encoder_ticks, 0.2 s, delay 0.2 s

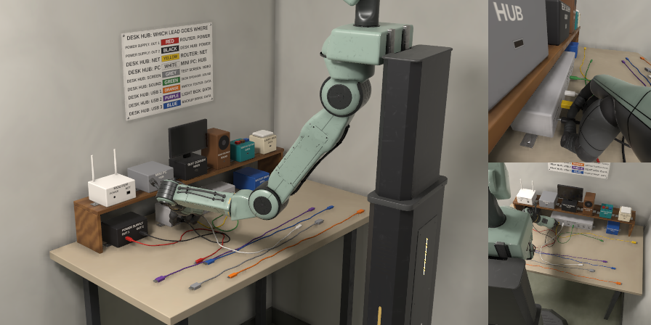R joints -12 27 64 -49 -86 128, 724 -40 804, 50 -16 -85, -25 -97 4, 0, tips 21 42 128, 24 67 132, 8 55 75, -14 52 67. Torso joints 644. Base. Camera -765 1601 1760, 56 -76 -32, -80 -59 0
1907,2353,2781,1493,1072,3506,0,21,42,128,24,67,132,8,55,75,-14,52,67,644,0,0,2048

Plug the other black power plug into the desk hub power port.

1905,2317,2840,1496,1072,3485,0,27,65,115,29,46,117,8,54,75,-14,52,67,644,0,0,2048
